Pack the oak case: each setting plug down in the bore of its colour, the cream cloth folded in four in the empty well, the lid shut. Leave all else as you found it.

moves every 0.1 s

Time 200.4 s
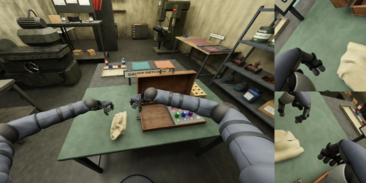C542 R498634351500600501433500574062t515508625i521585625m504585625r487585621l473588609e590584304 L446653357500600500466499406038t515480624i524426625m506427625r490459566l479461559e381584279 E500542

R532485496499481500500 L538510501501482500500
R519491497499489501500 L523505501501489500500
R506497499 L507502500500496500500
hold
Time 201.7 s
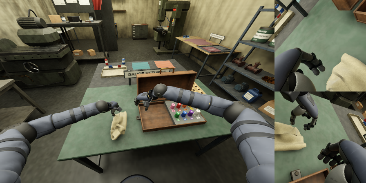C542 R508630350500600500420500560062t515508625i521585625m504585625r487585621l473588609e599579301 L457657357500600500483500402040t515480624i524426625m507426625r490460566l479461560e390592284 E500542

L501503499
L501510499
L501515500
L501516500
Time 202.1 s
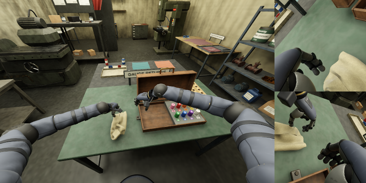C542 R508630350500600500420500560062t515508625i521585625m504585625r487585621l473588609e599579301 L457660357500600500483500402040t515481624i524426625m507426625r490460566l479461560e391593284 E500542

L501516500
L501516500
L501511500
L500505499
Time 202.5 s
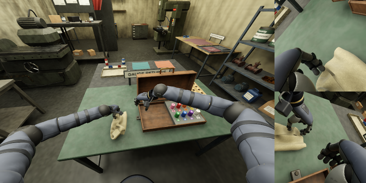C542 R508630350500600500420500560062t515508625i521585625m504585625r487585621l473588609e599579300 L457666357500600500483500402040t515481624i524426625m507426625r490460566l479461560e392597284 E500542

hold
L500500500
Lt500495500i500505500m500504500
hold
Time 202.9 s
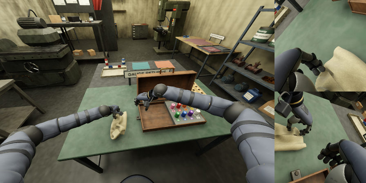C542 R508630350500600500420500560062t515508625i521585625m504585625r487585621l473588609e599579301 L457667357500600500483500402035t515478624i524428625m507428625r490460566l479461560e393597284 E500542

Li500505500m500504500
Lt500496500i500505500m500504500
Li500505500m500504500
Lt500496500i500505500m500504500
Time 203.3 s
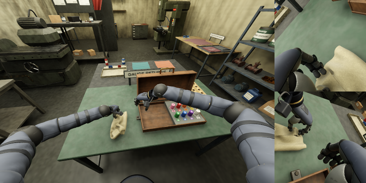C542 R508630350500600500420500560062t515508625i521585625m504585625r487585621l473588609e599579301 L457667357500600500483500402025t515474624i524435625m507433625r490460566l479461560e393597284 E500542

Lt500496500i500505500m500504500
Lt500496500i500505500m500504500
Lt500496500i500505500m500505500
Lt500496500i500505500m500505500
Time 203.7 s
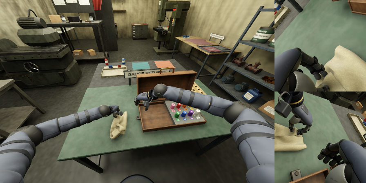C542 R508630350500600500420500560062t515508625i521585625m504585625r487585621l473588609e599579301 L457667357500600500483500402015t515469624i524441626m507438625r490460566l479461560e392597284 E500542

Lt500496500i500505500m500505500
Lt500495500i500506500m500505500
Lt500495500i500506500m500505500
Lt500494500i500507500m500506500
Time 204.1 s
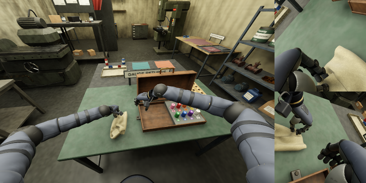C542 R508630350500600500420500560062t515508625i521585625m504585625r487585621l473588609e599579301 L457667357500600500483500402005t515465625i524447626m507444626r490460566l479461560e392597284 E500542

Lt500494500i500507499m500506500
Lt500494499m500506499
Lt500492499m500506499
Lt500493498m499503499
Lt500488496i498506498m499505497r500500498l500500499
